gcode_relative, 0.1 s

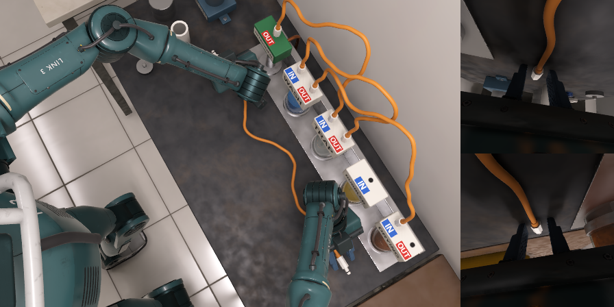R 540 -247 16, 0 -63 -78, 100 0 0, 32. L 538 286 16, -1 65 -76, -100 0 1, 32. Base. Camera 320 -148 1140, 11 20 -97, 87 -50 0

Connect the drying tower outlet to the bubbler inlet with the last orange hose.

T1 G91 G1 X0.0 Y0.0 Z0.0 A0.0 B0.0 C0.0 S0.0
T2 G91 G1 X0.0 Y0.0 Z0.0 A0.0 B0.0 C0.0 S1.9
